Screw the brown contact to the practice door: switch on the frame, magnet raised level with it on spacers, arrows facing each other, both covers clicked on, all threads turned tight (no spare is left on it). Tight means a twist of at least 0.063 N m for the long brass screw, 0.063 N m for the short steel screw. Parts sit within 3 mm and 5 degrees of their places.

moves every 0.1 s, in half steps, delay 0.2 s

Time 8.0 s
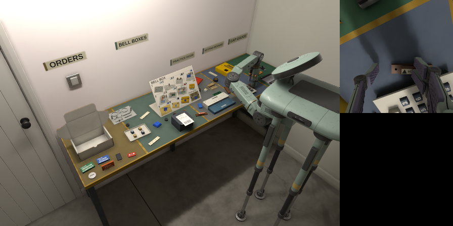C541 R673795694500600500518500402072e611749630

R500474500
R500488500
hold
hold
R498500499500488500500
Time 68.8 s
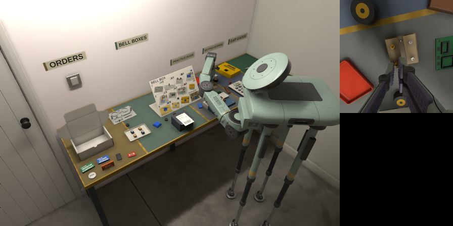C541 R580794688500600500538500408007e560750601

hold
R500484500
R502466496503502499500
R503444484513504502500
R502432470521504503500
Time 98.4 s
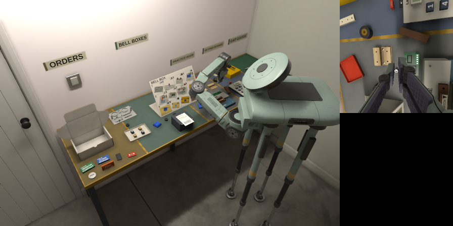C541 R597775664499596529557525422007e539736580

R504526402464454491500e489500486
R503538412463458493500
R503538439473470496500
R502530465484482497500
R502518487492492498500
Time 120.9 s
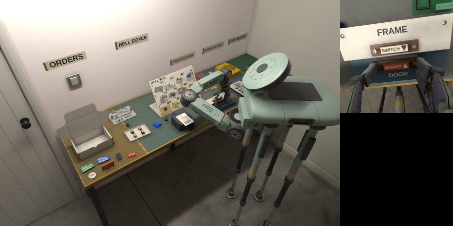C541 R595791623500600500589500545079e527740565

R500502500500516500500
R501500498500518500500
hold
hold
R499502502
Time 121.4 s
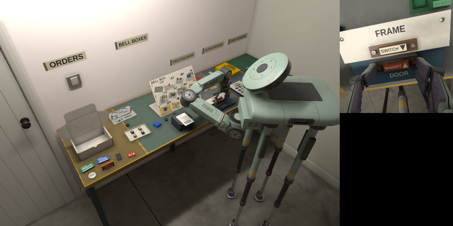C541 R595791623500600500593500538078e526741565

hold
hold
R499502502500506500512
hold
hold
hold
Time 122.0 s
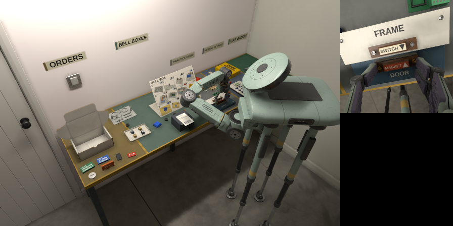C541 R595791623500600500593500536086e526742566

hold
hold
hold
R500494500
R500486500
R500478500
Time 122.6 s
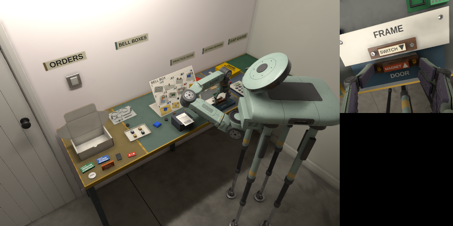C541 R595790623500600500594500535090e526741566

R500474500500502500500
R500482500500510500500
R499494502500522500500
R497500505500540500500
R496500507500556500500e497528514
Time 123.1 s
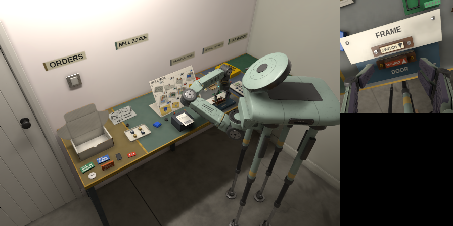C541 R595786623500600500596500527090e527740566

R496500509500564500500e499528515
R496500509500564500500e501500503
R495500506500564500500e501494498
R495500506500564500500e501504503
R494502508500566500500e503494499
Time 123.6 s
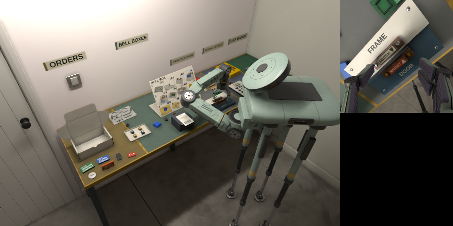C541 R594786625500600500594500465090e527743568

R494500508500564500500e503492499
R495500506500566500500e501510507
R496500507500566500500e500506504
R496500509500564500500e503492499
R496500509500564500500e503500504
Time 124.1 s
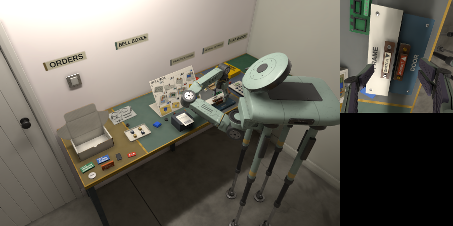C541 R592786628500600500556500417090e527744568

R494500508500564500500e499512506
R494500508500566500500e501494498
R496500507500566500500e503492499
R496500507500564500500
R496500507500564500500e499504502
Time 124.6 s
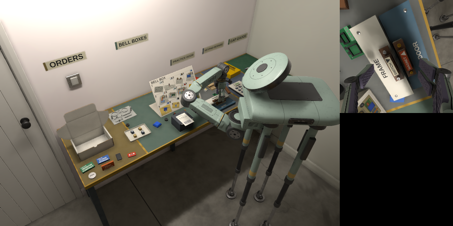C541 R591786630500600500497500400090e527744569

R496500509500564500500e502488496
R495500506500564500500
R495500506500566500500
R496502509500566500500e501494498
R496500509500560500500e502488496
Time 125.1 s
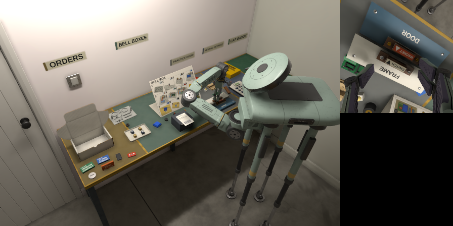C541 R589786632500600500440500420090e527745570

R496498504500546500500
R498500504498532499500
R499502502500516500500
hold
hold
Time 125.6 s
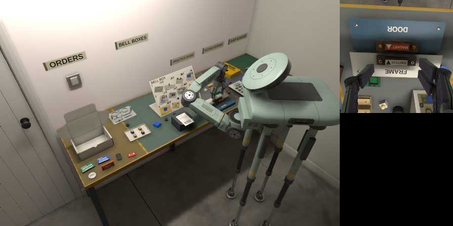C541 R589786633500600500418500443090e528745570

hold
R500508500
R500516500
R500520500
R500516500501500498495
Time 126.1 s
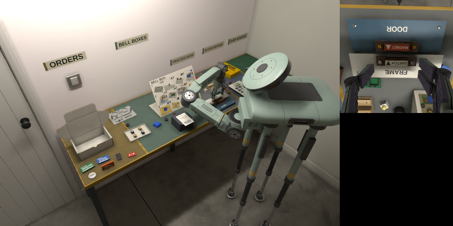C541 R589788633500600500418500442090e527746570

R500512500
R500510500500500500481
R500504500500504500500
R502502501500512500500
R502500501500522500500
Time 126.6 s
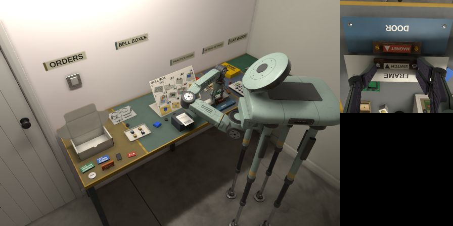C541 R589791633500600500418500443080e526748570

R502500501500530500487
R502500501500538500500e503482495
R504500502500544500500e504474493
R502500501500536500500
R502500501500520500508
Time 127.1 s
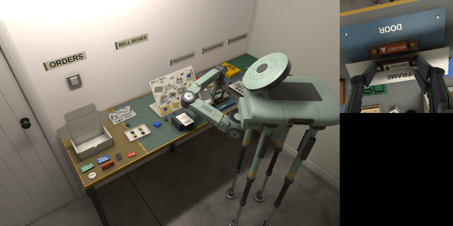C541 R589791633500600500405500469076e527745569

R500500500500494500500
R498500499500470500500
R498500499500456500500
R498502499500456500496
R498502499500470500500
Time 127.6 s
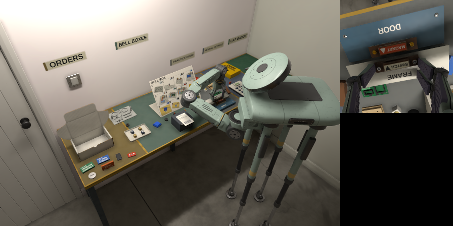C541 R589791633500600500411500455085e527744568

R498500499500490500482
R500500500500516500500
R502500501500536500500
R502498501500544500500
R502498501500542500500
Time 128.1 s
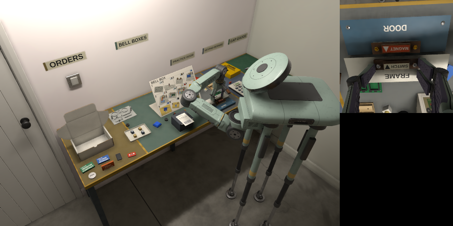C541 R589791633500600500409500458082e527744568

R502500501500528500500
R502500501500512500507
R500500500500488500500
R498502499500464500500
R498502499500450500500
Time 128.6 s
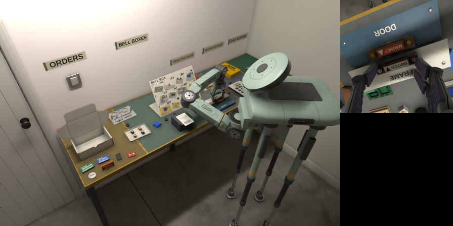C541 R589790633500600500404500472076e527745569

R498502499500448500504
R497500501500460500500
R498500499500484500483
R500500500500512500500
R504500502500536500500
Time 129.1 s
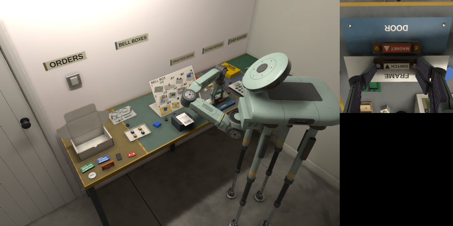C541 R589791633500600500417500445080e527743568

R504500502500544500500
R504498500500544500500
R503498499500534500500
R503500499500516500508
R501500498500490500500
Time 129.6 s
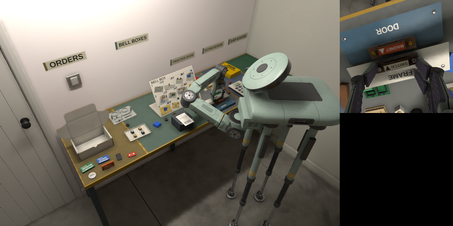C541 R589790633500600500404500472076e527746569

R499500497500468500500
R498500499500454500500
R497502501500456500496
R497500501500470500500
R498500499500490500482
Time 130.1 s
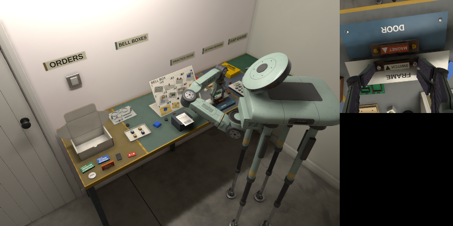C541 R589791633500600500417500445083e527743568

R501500498500516500500
R503500499500536500500
R502500501500528500500
R502500501500512500500
hold
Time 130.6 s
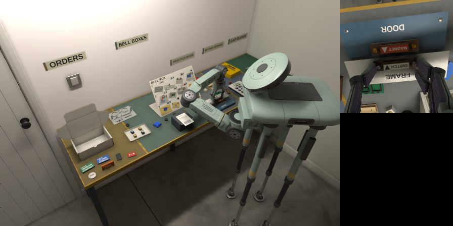C541 R589791633500600500410500456079e527744568

hold
hold
R502500501500520500500
R502500501498534499500
R502500501500534500500
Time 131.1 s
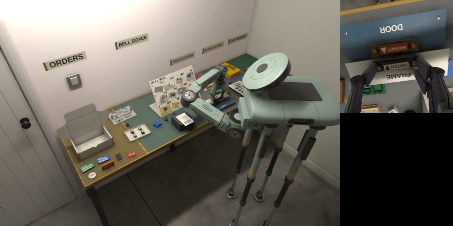C541 R589791633500600500408500461078e527745569

R503500499500522500510
R501500498500494500509
R499502497500468500500
R498500499500454500500
R497500501500454500495
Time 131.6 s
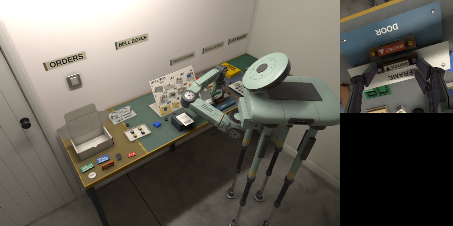C541 R589791633500600500407500463087e527745569

R497500501500470500500
R498500499498490499480
R500500500498516499500
R502500501500536500500
R504500502500546500500
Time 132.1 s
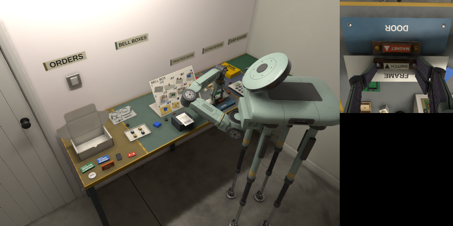C541 R589791633500600499413500450080e527743568

R504500500500544500500
R503500499501530498500
R504500497500516500508
R502500496500488500500
R499502497500464500500
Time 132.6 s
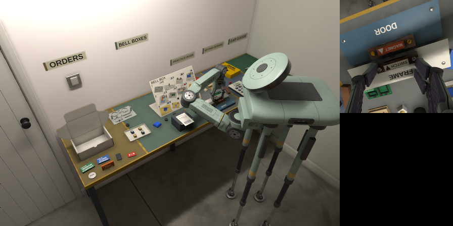C541 R589790633500600500404500473080e527746570

R496502498500454500500
R498500499500456500496
R498500499500470500500
R498500499500490500482
R500500500501516498500
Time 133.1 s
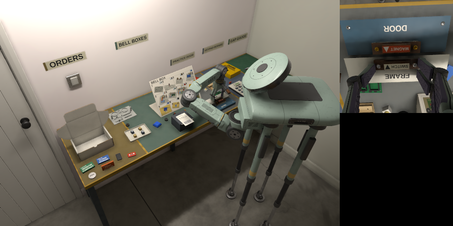C541 R589791633500600500418500443080e527743568

R502500501500538500500
R504500502500546500500
R504498500500544500500
R503500499500532500500
R502500501500516500508
